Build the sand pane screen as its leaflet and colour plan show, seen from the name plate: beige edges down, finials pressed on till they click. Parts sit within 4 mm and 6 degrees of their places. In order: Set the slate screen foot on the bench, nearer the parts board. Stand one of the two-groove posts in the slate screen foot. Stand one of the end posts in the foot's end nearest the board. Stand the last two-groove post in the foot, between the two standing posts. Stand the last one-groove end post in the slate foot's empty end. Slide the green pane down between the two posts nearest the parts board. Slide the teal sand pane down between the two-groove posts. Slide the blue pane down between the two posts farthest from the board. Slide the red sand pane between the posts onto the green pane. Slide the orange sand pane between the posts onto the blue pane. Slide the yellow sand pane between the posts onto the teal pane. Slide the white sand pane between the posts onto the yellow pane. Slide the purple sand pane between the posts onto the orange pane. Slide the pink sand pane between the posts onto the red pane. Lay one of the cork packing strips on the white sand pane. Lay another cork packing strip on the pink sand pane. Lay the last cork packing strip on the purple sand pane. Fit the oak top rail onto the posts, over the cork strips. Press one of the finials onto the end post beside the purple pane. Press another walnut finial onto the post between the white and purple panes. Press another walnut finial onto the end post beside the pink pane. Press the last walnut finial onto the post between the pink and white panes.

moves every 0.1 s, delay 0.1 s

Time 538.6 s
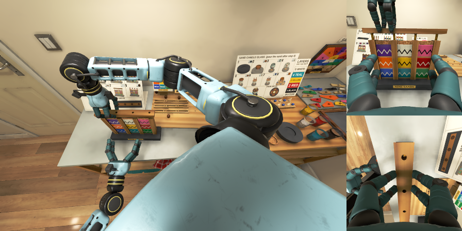C555 R431606327502600499501501600025t518479630i519521630m481521630r481479630e505562338 L445627299501491600600500498110t519563631i519437631m481437631r481563631e418604178 E451555

R501507500
R501507499
R501507499
R501507499
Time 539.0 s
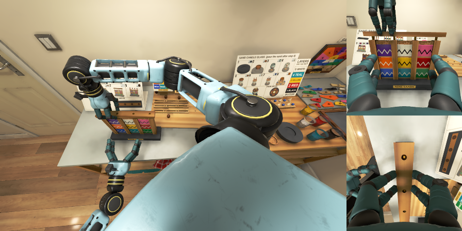C555 R431608327502600500501500600025t518479630i519521630m481521630r481479630e505563338 L445627299501491600600500499110t519563631i519437631m481437631r481563631e418604178 E451555

R501507499
R501507499
R501505499
hold
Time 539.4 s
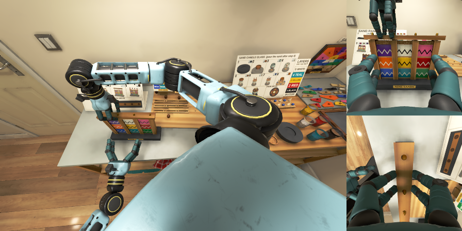C555 R431611327502600500501500600025t518479630i519521630m481521630r481479630e505565338 L445627299501491600600500498110t519563631i519437631m481437631r481563631e418604178 E451555

hold
Rt500517494i500470486m500470486r500529486
Rt500507498i500488496m500488496r500512496
Rt500499500i500501500m500501500r500499500
Rt500497500i500503500m500503500r500497500
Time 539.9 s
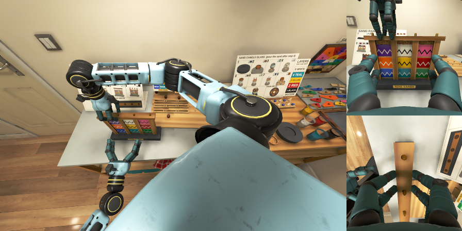C555 R431611327502600500501500600027t518479630i519521631m481521630r481478630e505565338 L445627299501491600600500498110t519563631i519437631m481437631r481563631e418604178 E451555

Rt500496500i500505500m500505500r500496500
Rt500492500i500509500m500508500r500492500
Rt500493500m500508500
Rt500495501i500505500m500505500
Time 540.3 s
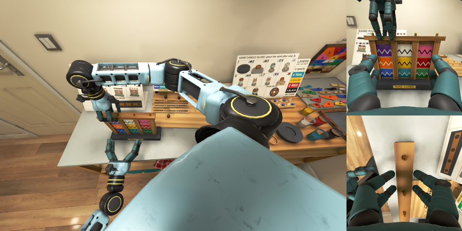C555 R431611327502600500501500600039t518472630i519528631m481527631r481473630e505565337 L445627299502491600600500498110t519563631i519437631m481437631r481563631e418604178 E451555

R501498500
R501492500r500499501
R501485500
R506476505
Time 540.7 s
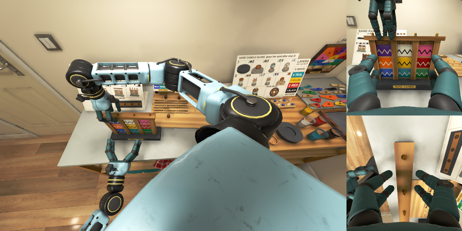C555 R431610327502600500501500600046t518469631i519531631m481531630r481469631e505565338 L445627299501491600600500498110t519563631i519437631m481437631r481563631e418604178 E451555

R512472513500501501500
R524479526500507503500
R534491538500514507500
R540505545502524511500
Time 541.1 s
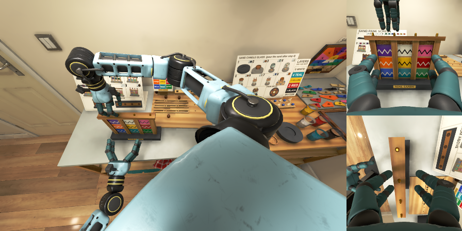C555 R435603332500600500504500600046t518469631i519531631m481531630r481469631e509562340 L445627299502491600600500498110t519563631i519437631m481437631r481563631e418604178 E451555

R542515546503531515500
R541521544505536517500
R539524541507538517500
R538524539509539516500
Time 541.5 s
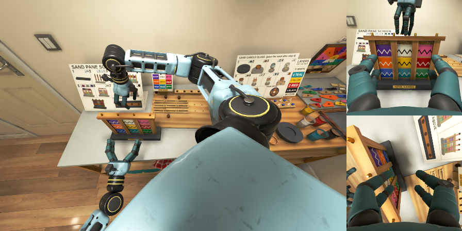C555 R447608346484599506536500593046t518469631i519531631m481531630r481469631e528564345 L445627299502491600600500498110t519563631i519437631m481437631r481563631e418604177 E451555

R537525538511539516500
R536525538512539515500
R536526539514539513500
R537527540515539511500
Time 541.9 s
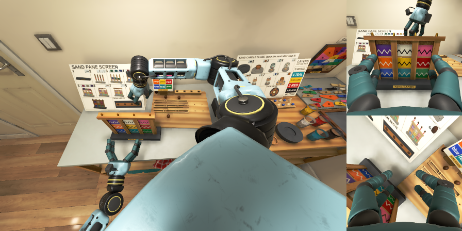C555 R458616360475593526572500569046t518469631i519531631m481531630r481469631e547566344 L445627299502491600600500498110t519563631i519437631m481437631r481563631e418604178 E451555

R539530543516538510500
R542534548515533508500
R545538551513527505500
R545540552509518503500
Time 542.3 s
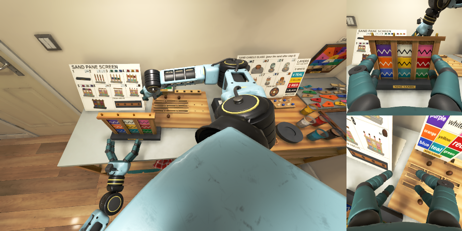C555 R470626375480585549593501536046t518469631i519531631m481531630r481469631e556567342 L445627299502491600600500498110t519563631i519437631m481437631r481563631e418604178 E451555

R544540549
R538534542503504500500
R530528533
R521519523
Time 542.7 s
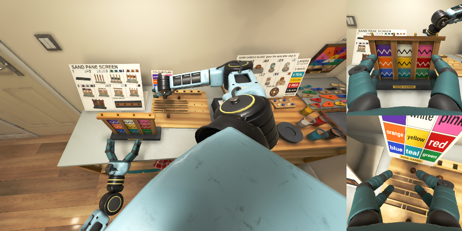C555 R483638390485581556597501524046t518469631i519531631m481531630r481469631e561567340 L445627299502492600600500498110t519563631i519437631m481437631r481563631e418604178 E451555

R515513516
R509508510
R506505505
hold
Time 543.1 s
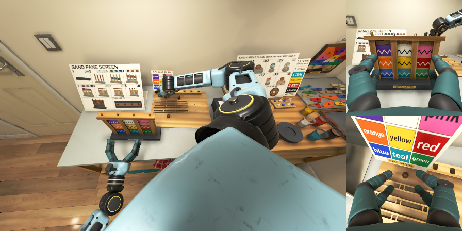C555 R488642395486581557597500524046t518469631i519531631m481531630r481469631e562568339 L445627299502491600600500498110t519563631i519437631m481437631r481563631e418604178 E451555

R502501500
hold
R500499499
hold
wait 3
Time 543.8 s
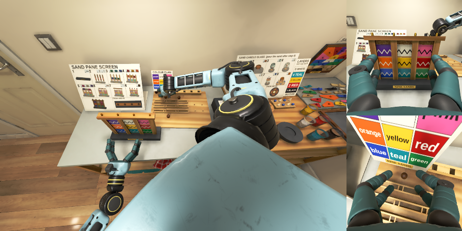C555 R489643396486581557597500524046t518469631i519531631m481531630r481469631e562568339 L445627299502491600600500498110t519563631i519437631m481437631r481563631e418604178 E451555

R499498498
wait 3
Rt500493500i500507500m500495500r500505499
Rt500478500i500515500m500495501r500505500
Rt500481501r500505500
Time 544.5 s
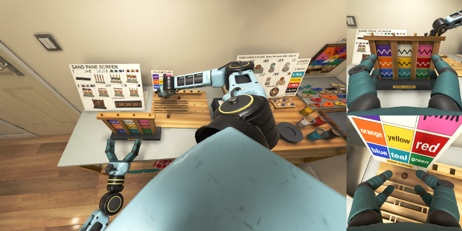C555 R489643396486581557597500524048t518468631i519532631m481530631r481470631e562568339 L445627299502491600600500498110t519563631i519437631m481437631r481563631e418604178 E451555

Rt500478498i500515499
Rt500475493i500515498
Rt500476492i500515497
Rt500482494i500515497
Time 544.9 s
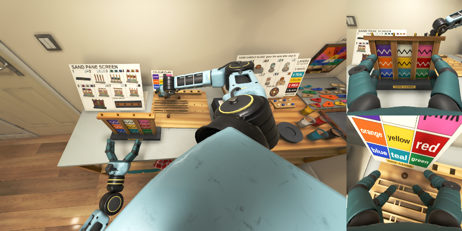C555 R489643396486581557597500524093t518440630i519549630m481526631r481474631e562568339 L445627299502491600600500499110t519563631i519437631m481437631r481563631e418604178 E451555

Rt500488495i500513497
Rt500490496i500510498
Rt500490495i500508498
Rt500491495i500507498
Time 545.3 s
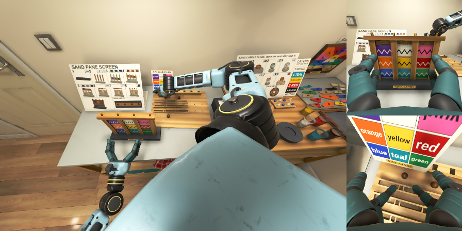C555 R489643396486581557597500524112t518419622i519565627m481526631r481475631e562568339 L445627299502491600600500499110t519563631i519437631m481437631r481563631e418604178 E451555

Rt500493495i500507498
Ri500506498
Ri500506498
Rt500499499i500496504
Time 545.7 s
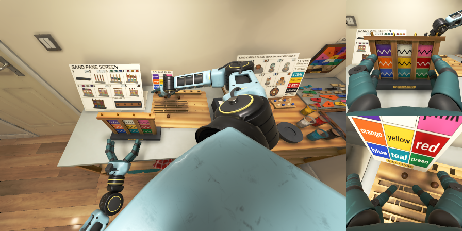C555 R489643396486581557597500524112t518409616i519573625m481526631r481475631e562568339 L445627299502491600600500499110t519563631i519437631m481437631r481563631e418604178 E451555

Ri500502500
Ri500506497
Ri500510495
hold
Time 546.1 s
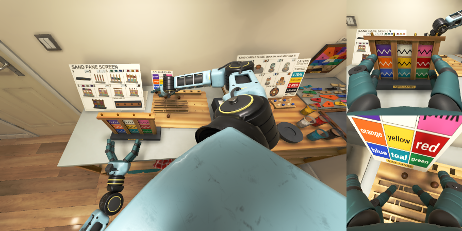C555 R489643396486581557597500524112t518408615i519575625m481526631r481475631e562568339 L445627299502491600600500498110t519563631i519437631m481437631r481563631e418604178 E451555

Ri500506497
Ri500506497
Ri500506497
Ri500506496
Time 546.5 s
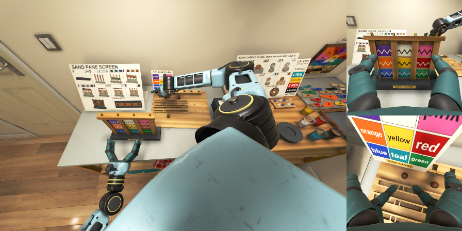C555 R489643396486581557597500524112t518408615i519584621m481526631r481475631e562568339 L445627299502491600600500498110t519563631i519437631m481437631r481563631e418604178 E451555

Ri500505496
hold
Ri500502498
Ri500502498
Ri500502498
hold
R500500499i500502498
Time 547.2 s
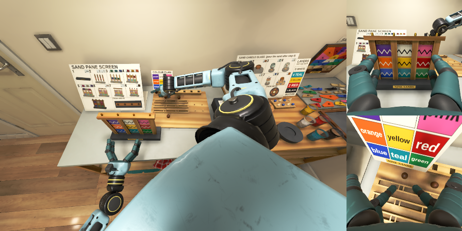C555 R489643396486581557597500524112t518408615i519593615m481526631r481475631e562568339 L445627299502491600600500498110t519563631i519437631m481437631r481563631e418604178 E451555

R499505502
R498511506
R497518511
R496522515
R495525516
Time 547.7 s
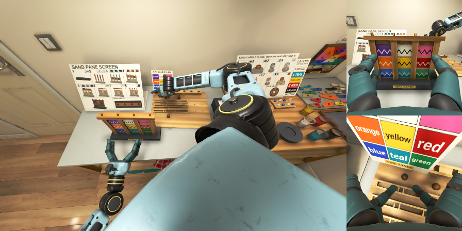C555 R488646398486581557597500524112t518408615i519594613m481526631r481475631e560569339 L445627299501491600600500499110t519563631i519437631m481437631r481563631e418604178 E451555

R495524516
R497520513
R498514510
hold
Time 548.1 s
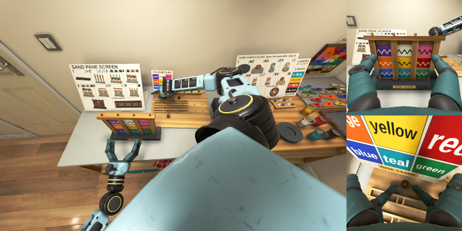C555 R487654403486581556597500524112t518408615i519594613m481526631r481475631e555574339 L445627299501492600600500499110t519563631i519437631m481437631r481563631e418604177 E451555

hold
R500500500
Ri500501499e497498502
Ri500502498
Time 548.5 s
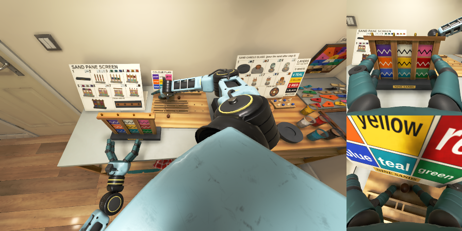C555 R486656405486581557597500524112t518408615i519594613m481526631r481475631e553575339 L445627299501491600600500499110t519563631i519437631m481437631r481563631e418604178 E451555

hold
Ri500502498
hold
Ri500499500m500492500r500507500
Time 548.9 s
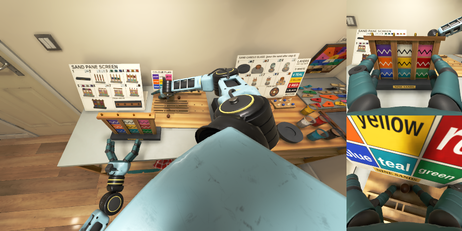C555 R486656405486581557597500524112t518408615i519596611m481526631r481475631e553575340 L445627299502491600600500499110t519563631i519437631m481437631r481563631e418604178 E451555

Ri500498502m500490498r500510498
Ri500497503m500489497r500511497
Ri500497503m500489497r500511497
Rm500489497r500510497
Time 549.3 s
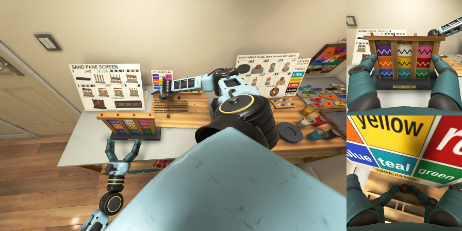C555 R486656405486581557597500524112t518408615i519594613m481517630r481483630e553575340 L445627299502491600600500498110t519563631i519437631m481437631r481563631e418604178 E451555

Rm500489496r500510496
Rr500510496
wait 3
R500492499
R500483499
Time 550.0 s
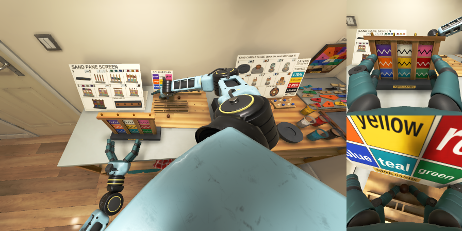C555 R486656405486581557597500524112t518408615i519592615m481516630r481484630e553575340 L445627299502491600600500499110t519563631i519437631m481437631r481563631e418604178 E451555

R500472499
R500464498
R500460498
R499457498
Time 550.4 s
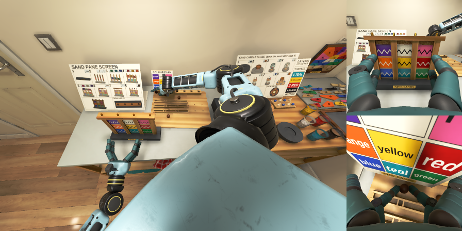C555 R486648405486581557597500524112t518408615i519592615m481516630r481484630e556572340 L445627299502491600600500498110t519563631i519437631m481437631r481563631e418604178 E451555

R497458496
R493458492
R484459482
R475458473
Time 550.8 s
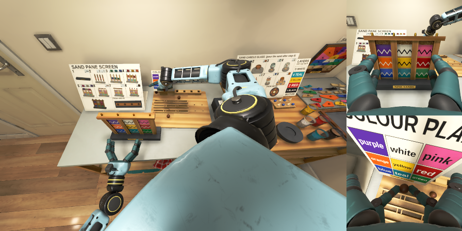C555 R485634403486581557597500524112t518408615i519592615m481516630r481484630e559567341 L445627299502491600600500498110t519563631i519437631m481437631r481563631e418604178 E451555

R465456462
R458453454500499500500
R454453449500496500500
R451455446500492500500
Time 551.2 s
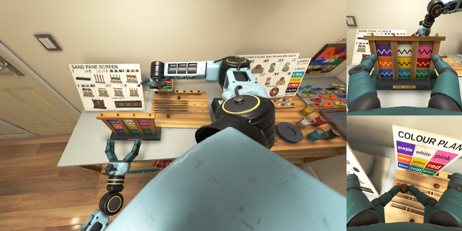C555 R474621392485581557597500525112t518408615i519592615m481516630r481484630e557565342 L445627299501491600600500499110t519563631i519437631m481437631r481563631e418604178 E451555

R449460443500486500500
R448465441500481500500e469499506
R446471440500475500500
R446475439500470500500
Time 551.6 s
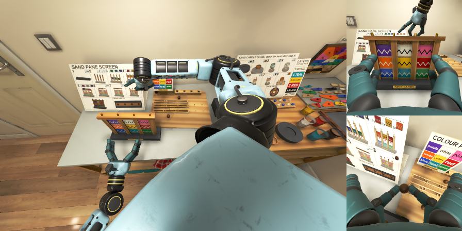C555 R458608375477581554592500539112t518408615i519592615m481516630r481484630e549566344 L445627299501491600600500499110t519563631i519437631m481437631r481563631e418604178 E451555

R445480438500467500500
R444484438500466500500
R444487438500465500500
R444490438499465500500
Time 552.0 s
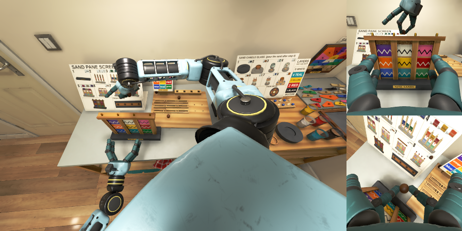C555 R440602356460581543573499568112t518408615i519592615m481516630r481484630e539566345 L445627299501491600600500499110t519563631i519437631m481437631r481563631e418604178 E451555

R447493441499467500500
R450495445499469501500
R459496454500474501500
R467497463500479501500
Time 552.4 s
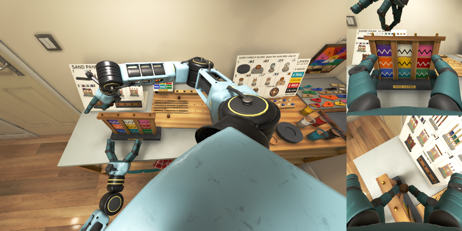C555 R423600338448581527545499589112t518408615i519592615m481516630r481484630e526567344 L445627299501491600600500499110t519563631i519437631m481437631r481563631e418604178 E451555

R477498474500485501500
R485499482500490501500
R491499488499494501500
R495499493500496501500
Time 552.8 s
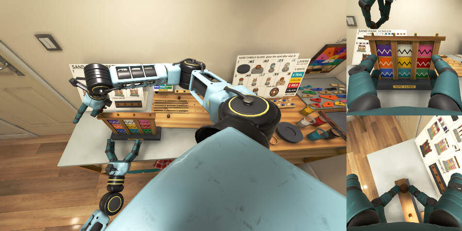C555 R415600329444581518530499595112t518408615i519592615m481516630r481484630e519567342 L445627299501491600600500499110t519563631i519437631m481437631r481563631e418604178 E451555

R497499496
hold
hold
hold
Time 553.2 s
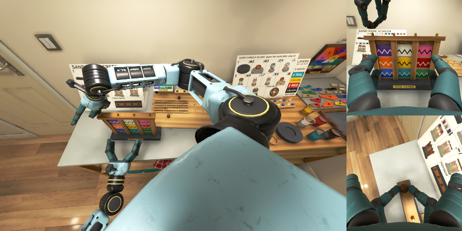C555 R414600328443581516527500596112t518408615i519592615m481516630r481484630e517568342 L445627299501491600600500499110t519563631i519437631m481437631r481563631e418604178 E451555

hold
hold
hold
R502500500
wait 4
R502501499m500494498r500506498
R503502499
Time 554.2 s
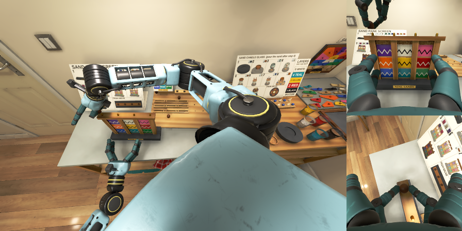C555 R414600328443581516527500596112t518408615i519592615m481516630r481484630e518568342 L445627299502491600600500498110t519563631i519437631m481437631r481563631e418604178 E451555

R505504499499500500500
hold
R503503499
R502503500m500494498
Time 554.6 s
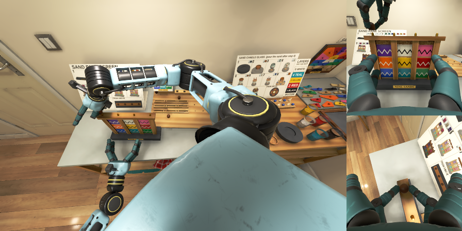C555 R415601328443581516527500596112t518408615i519592615m481516630r481483630e519568342 L445627299502491600600500498110t519563631i519437631m481437631r481563631e418604178 E451555

R501504499
R501504499
R501505499
R501505499
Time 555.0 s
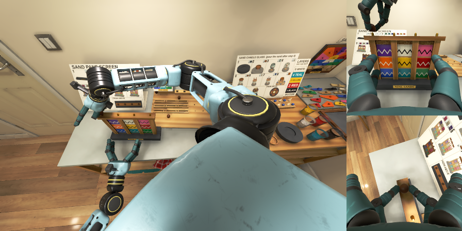C555 R415602328443581516527501596112t518408615i519592615m481516630r481483630e519569342 L445627299502491600600500498110t519563631i519437631m481437631r481563631e418604178 E451555

R501506500
R501506500
R501506499
R501506499
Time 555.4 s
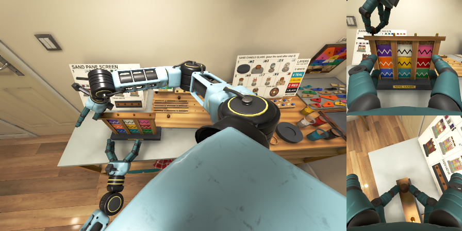C555 R416604328443581516527501596112t518408615i519592615m481516630r481483630e519569342 L445627299502491600600500498110t519563631i519437631m481437631r481563631e418604178 E451555

R501505499
R501504499
hold
Rr500504499
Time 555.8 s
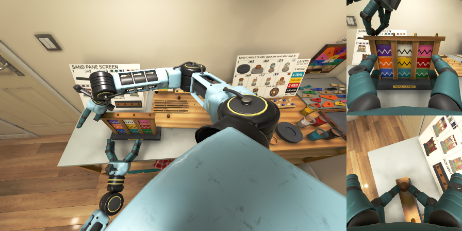C555 R416606328443581515527501596112t518408615i519592615m481516630r481484629e520570342 L445627299502491600600500498110t519563631i519437631m481437631r481563631e418604178 E451555

hold
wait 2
R500503500
hold
hold
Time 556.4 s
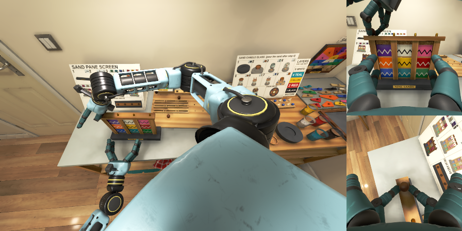C555 R415606328443581515527501596112t518408615i519592615m481516630r481484630e519570342 L445627299502491600600500498110t519563631i519437631m481437631r481563631e418604178 E451555

R500503499
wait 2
Rt500526514i500463516m500503501r500496501
Rt500538516i500462516
hold
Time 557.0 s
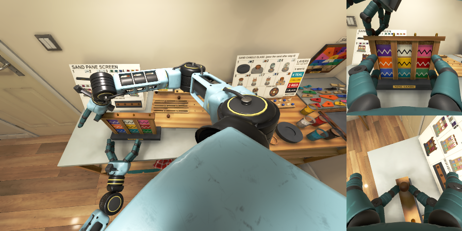C555 R415606328443581516527500596112t518421624i519578625m481516630r481483630e519570342 L445627299502491600600500499110t519563631i519437631m481437631r481563631e418604178 E451555

Rt500520504i500481503r500497501
Rt500514501i500486501m500503502r500498501
Rt500512500i500487500
Rt500511500i500488500
